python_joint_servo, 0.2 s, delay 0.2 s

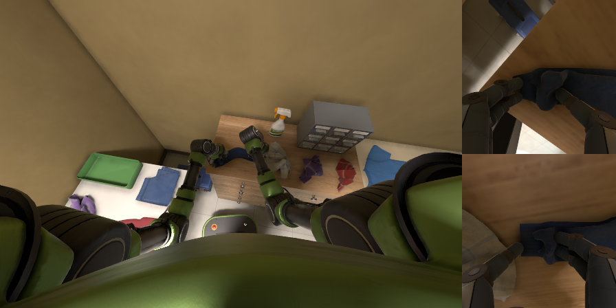R joints -13 7 90 -38 -113 -66, 489 -194 185, 7 -2 -100, 33 94 0, 45, tips 0 -32 145, 12 31 147, -12 31 147. L joints -18 1 98 30 -71 130, 481 37 186, 0 0 -100, 42 -91 0, 47, tips 0 33 146, 12 -31 146, -12 -31 146. Torso joints 728. Base. Camera 97 -5 1015, 45 -4 -89, -8 -100 0
right.servo_j([-0.232, 0.119, 1.578, -0.667, -1.973, -1.158])
right.gripper.move(0.045)
right.move_thumb(0.000, -0.032, 0.145)
right.move_index(0.012, 0.031, 0.147)
right.move_middle(-0.012, 0.031, 0.147)
left.servo_j([-0.311, 0.015, 1.704, 0.524, -1.242, 2.270])
left.gripper.move(0.047)
left.move_thumb(0.000, 0.033, 0.146)
left.move_index(0.012, -0.031, 0.146)
left.move_middle(-0.012, -0.031, 0.146)
torso.move(0.728)
base.move(0.000, 0.000, 0.000)

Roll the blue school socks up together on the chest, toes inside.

right.servo_j([-0.235, 0.099, 1.612, -0.687, -1.963, -1.165])
right.gripper.move(0.046)
right.move_thumb(0.000, -0.032, 0.146)
left.servo_j([-0.302, 0.006, 1.724, 0.525, -1.257, 2.267])
left.gripper.move(0.045)
left.move_thumb(0.000, 0.031, 0.145)
left.move_index(0.012, -0.031, 0.147)
